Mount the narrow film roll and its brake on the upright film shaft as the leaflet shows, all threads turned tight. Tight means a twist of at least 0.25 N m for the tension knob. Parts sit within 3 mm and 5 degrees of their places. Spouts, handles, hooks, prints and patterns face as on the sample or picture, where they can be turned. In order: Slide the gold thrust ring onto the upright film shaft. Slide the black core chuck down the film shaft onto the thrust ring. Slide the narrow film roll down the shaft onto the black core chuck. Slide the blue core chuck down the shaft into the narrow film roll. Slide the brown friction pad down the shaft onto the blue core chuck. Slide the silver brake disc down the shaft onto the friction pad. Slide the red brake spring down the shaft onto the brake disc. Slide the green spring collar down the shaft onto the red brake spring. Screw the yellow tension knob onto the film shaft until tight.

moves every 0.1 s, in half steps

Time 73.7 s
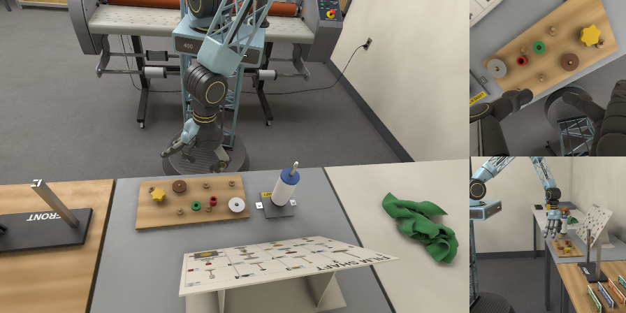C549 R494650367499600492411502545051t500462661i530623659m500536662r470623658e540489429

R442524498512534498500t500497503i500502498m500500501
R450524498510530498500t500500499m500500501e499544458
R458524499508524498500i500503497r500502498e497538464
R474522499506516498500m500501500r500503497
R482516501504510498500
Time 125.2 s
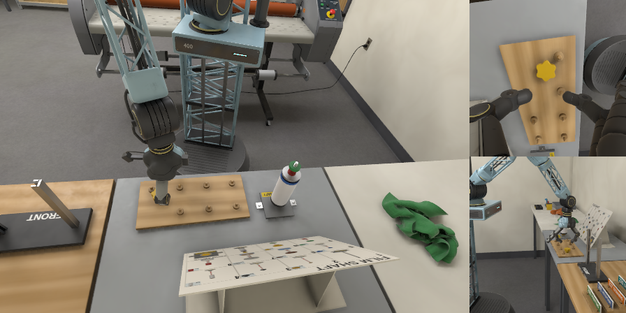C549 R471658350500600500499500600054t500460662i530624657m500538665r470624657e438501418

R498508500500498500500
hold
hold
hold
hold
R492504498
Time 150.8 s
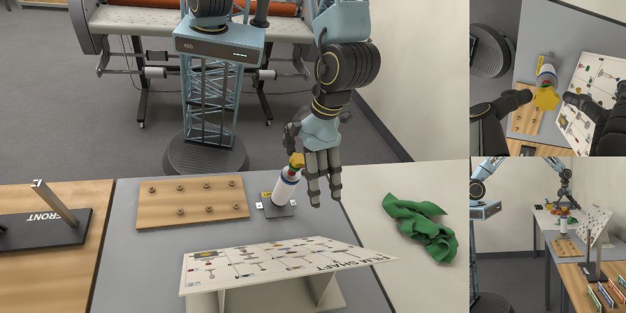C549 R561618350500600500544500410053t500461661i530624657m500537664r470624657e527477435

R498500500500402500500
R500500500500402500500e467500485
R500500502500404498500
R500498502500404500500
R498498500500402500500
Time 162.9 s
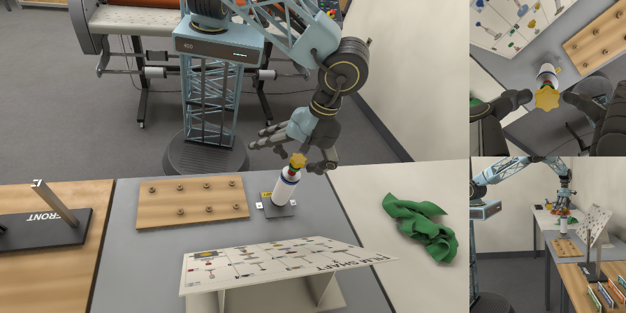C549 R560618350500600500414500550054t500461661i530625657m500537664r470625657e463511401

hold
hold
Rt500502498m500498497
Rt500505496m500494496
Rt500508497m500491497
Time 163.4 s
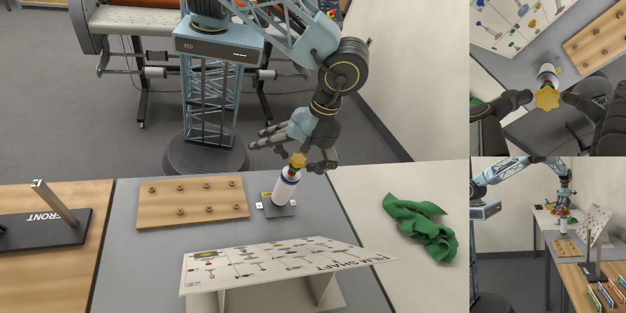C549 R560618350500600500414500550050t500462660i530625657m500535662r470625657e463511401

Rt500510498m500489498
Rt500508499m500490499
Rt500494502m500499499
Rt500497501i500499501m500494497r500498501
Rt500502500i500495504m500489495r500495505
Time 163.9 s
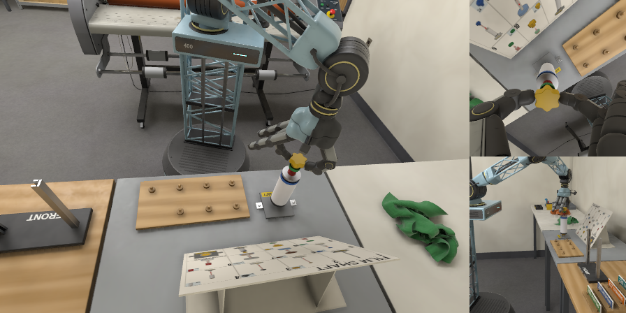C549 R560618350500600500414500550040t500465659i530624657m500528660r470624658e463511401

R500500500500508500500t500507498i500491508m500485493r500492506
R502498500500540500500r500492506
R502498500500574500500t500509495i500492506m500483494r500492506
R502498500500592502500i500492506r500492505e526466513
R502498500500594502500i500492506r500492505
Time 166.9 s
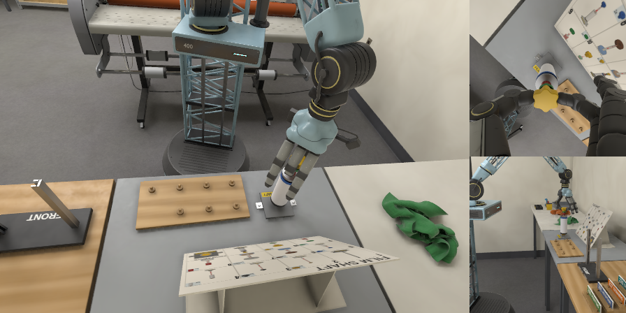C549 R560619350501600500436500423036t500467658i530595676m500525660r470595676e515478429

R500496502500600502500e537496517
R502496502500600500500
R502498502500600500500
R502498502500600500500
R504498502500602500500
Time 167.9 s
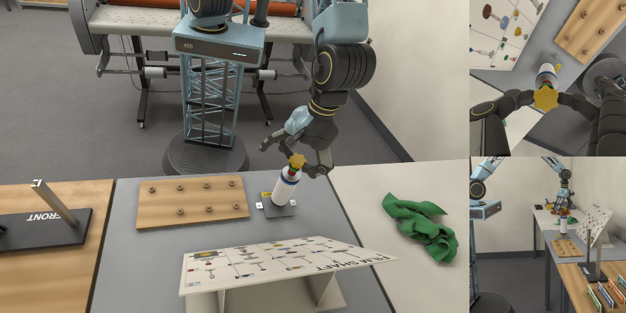C549 R560619351501600500441500581036t500467658i530595676m500526660r470595676e536478438

R502498498500534502500
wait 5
Rt500509497m500483492
hold
hold
R502496498t500504498m500491496
Rt500500499m500499500e510502508
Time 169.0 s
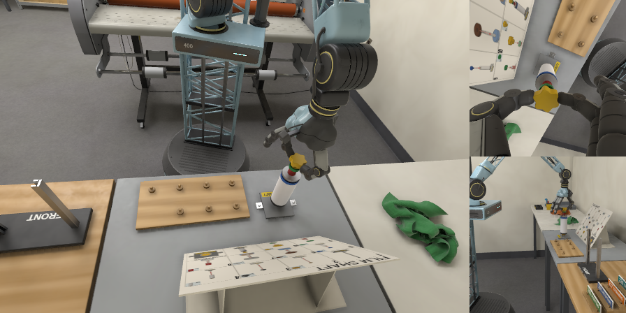C549 R560619351500600500452499588036t500467658i530595676m500526660r470595676e537478439

Rt500499500m500500501
Rm500500499
R502498500t500499500m500500499
R502498500t500499500i500502499m500500499r500502499
R502492500t500495501i500504498m500504499r500504498
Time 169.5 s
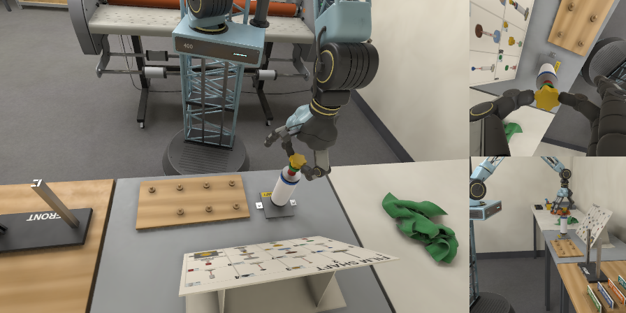C549 R560618351500600500453500588041t500465658i530595676m500529661r470595676e538479439

R500480500t500493506i500516491m500509502r500516491e506494514
R498464504500498500500t500493508i500517490m500512506r500520489e501484522
R496452510500492500500t500496505i500516490m500508505r500517490e491476526
R491450520500482500500t500500501i500514490m500502503r500515490
R487456530500474500500i500511492r500510492
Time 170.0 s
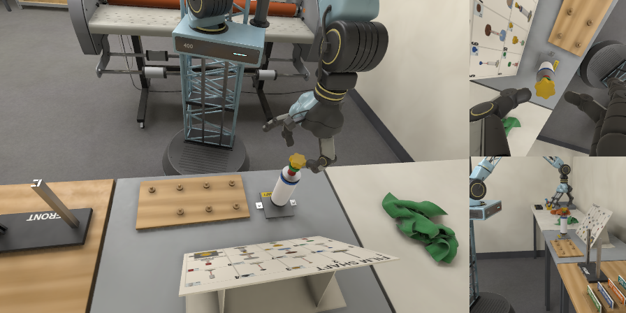C549 R560609353500600500448500585059t500458665i530615665m500540666r470617663e536474445

R483468539500468500500t500502498i500509493r500507494
R481478543500466500500t500501499m500499500
R481482543500464500500i500503497r500505496
R483482543502462500500r500505496
R483482543502462500500r500505496
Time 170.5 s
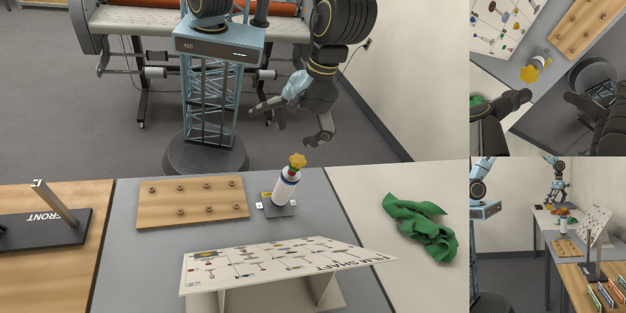C549 R556603363500600499424501565056t500460664i530624657m500539666r470624658e528466453

R482484543502464500500r500501499
R483486539500468500500
R487488532500472502500
R491490524500478500500
R493492518502486500500
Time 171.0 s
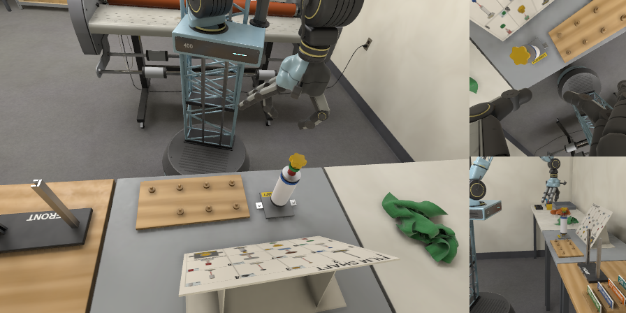C549 R552600372500600499409500542056t500459664i530624657m500539666r470625657e522460460

R494496510502492500500
R498498504
R500500502500498500500
hold
hold
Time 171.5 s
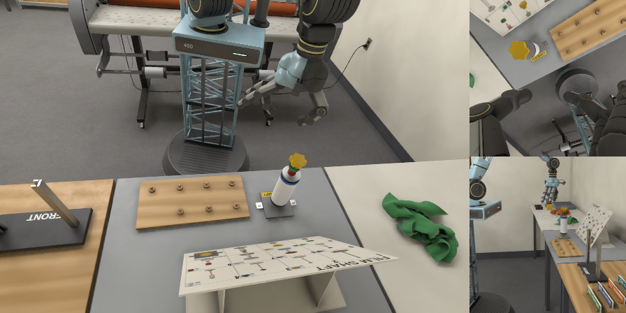C549 R551599374500600500407500538056t500459664i530624657m500539666r470625657e521460461

hold
hold
hold
hold
hold
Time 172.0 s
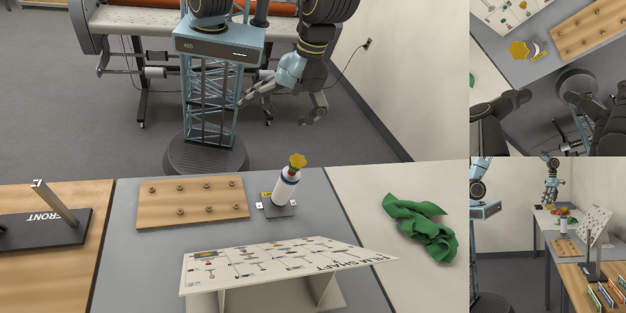C549 R551599374500600500407500538056t500459664i530624657m500539666r470625657e521460461

hold
hold
hold
hold
hold
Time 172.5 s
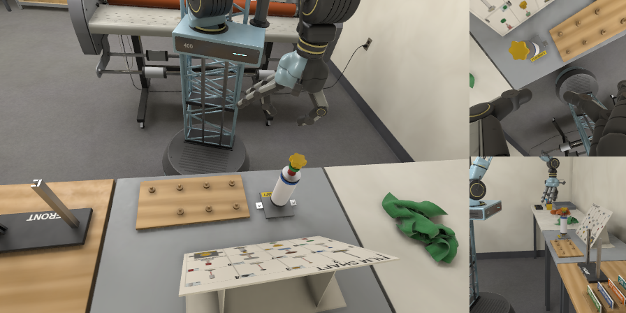C549 R551599374500600500407500538056t500459664i530624657m500539666r470625657e521460461

done
